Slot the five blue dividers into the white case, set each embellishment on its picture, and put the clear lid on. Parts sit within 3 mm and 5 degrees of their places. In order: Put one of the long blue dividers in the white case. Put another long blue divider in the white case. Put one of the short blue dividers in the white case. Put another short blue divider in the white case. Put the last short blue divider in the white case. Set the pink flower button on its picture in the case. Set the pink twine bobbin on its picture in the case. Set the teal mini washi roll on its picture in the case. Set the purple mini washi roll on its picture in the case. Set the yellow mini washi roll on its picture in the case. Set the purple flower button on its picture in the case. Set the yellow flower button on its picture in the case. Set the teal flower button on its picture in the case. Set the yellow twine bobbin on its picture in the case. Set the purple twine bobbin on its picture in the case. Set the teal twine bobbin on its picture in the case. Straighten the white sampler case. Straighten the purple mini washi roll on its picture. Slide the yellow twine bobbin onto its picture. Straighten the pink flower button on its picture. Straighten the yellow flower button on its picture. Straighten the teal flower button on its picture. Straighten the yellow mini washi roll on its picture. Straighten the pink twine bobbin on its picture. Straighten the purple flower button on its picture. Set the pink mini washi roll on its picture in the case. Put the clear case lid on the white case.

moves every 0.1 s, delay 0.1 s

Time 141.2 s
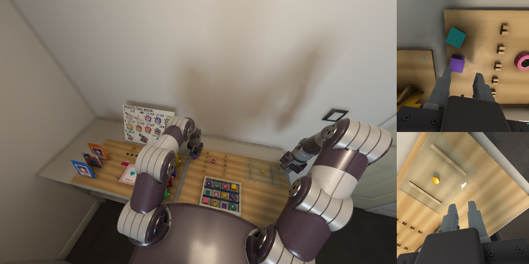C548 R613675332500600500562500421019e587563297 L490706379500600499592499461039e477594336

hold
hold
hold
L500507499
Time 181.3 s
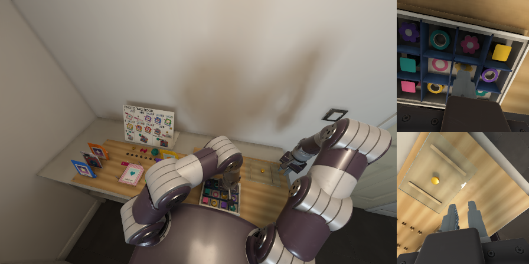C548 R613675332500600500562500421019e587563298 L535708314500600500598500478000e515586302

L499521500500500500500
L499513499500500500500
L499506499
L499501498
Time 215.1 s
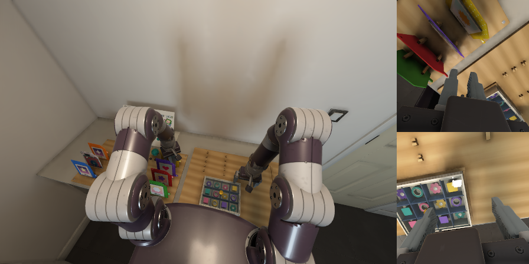C548 R560683320500600500598500478094e558558304 L460676350500600500589500545020e459561310

hold
hold
hold
hold
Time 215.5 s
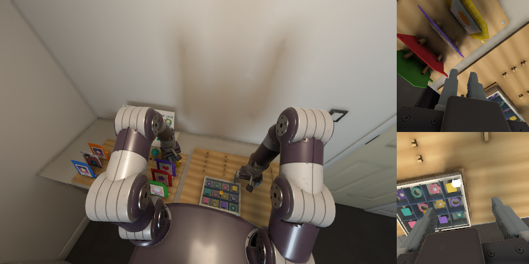C548 R560683320500600500598500478094e558558304 L460676350500600500589500545020e459561310

hold
hold
hold
hold
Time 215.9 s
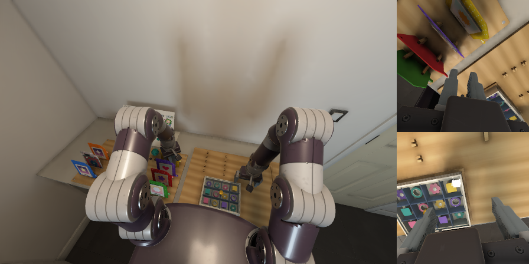C548 R560683320500600500598500478094e558558304 L460676350500600500589500545020e459561310

hold
hold
hold
hold
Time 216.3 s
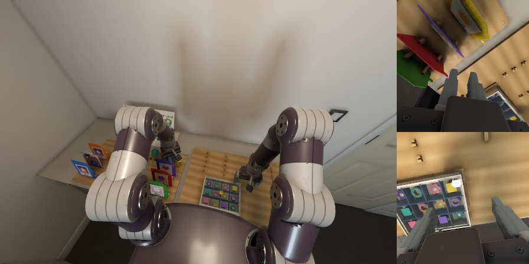C548 R560683320500600500598500478094e558558304 L460676350500600500589500545020e459561310

done
